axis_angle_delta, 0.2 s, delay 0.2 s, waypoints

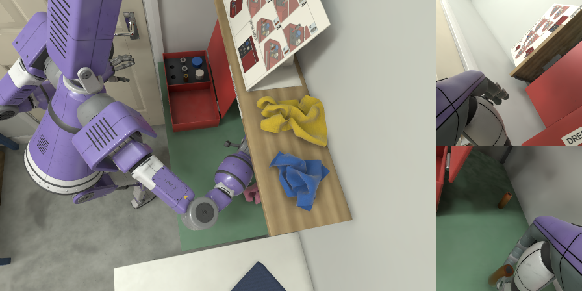R 490 -370 52, 0 0 -100, 91 42 0, 7, tips 15 30 125, 16 60 126, 6 44 66, -10 41 58. L 286 200 101, 90 -22 -37, -36 9 -93, 96, tips 15 12 123, 21 -106 124, 4 -106 125, -13 -107 122. Base. Camera 43 -539 1113, 30 21 -93, 76 -64 11

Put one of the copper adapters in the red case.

right position: -2.1 1.7 3.9; rotation: 0.97 -0.26 -0.03 0.7; gripper: 0.0; thumb: 0.1 1.0 -0.3; index: 0.1 -0.9 -0.3; middle: 0.0 0.0 -0.2; ring: 0.0 0.0 0.0
left position: 0.0 0.0 0.0; thumb: 0.0 0.0 0.0; index: 0.0 0.0 0.0; middle: 0.0 0.0 0.0
base: 0.0 0.0 0.0
